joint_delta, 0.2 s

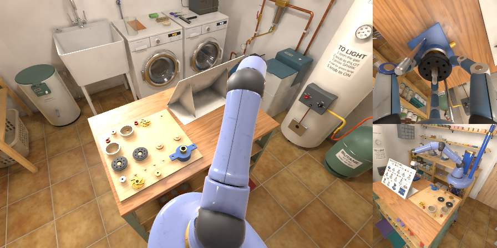R joints 42 53 -14 64 12 65 2, 448 -450 106, 0 1 -100, 53 -85 -1, 66, tips 0 -41 146, 36 20 146, -36 20 146. Torso joints 592. Base. Head -29 49. Camera 9 113 754, 58 -32 -75, -48 -88 0

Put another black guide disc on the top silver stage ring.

R501514503514503471497485t500507498i489494497m510494497
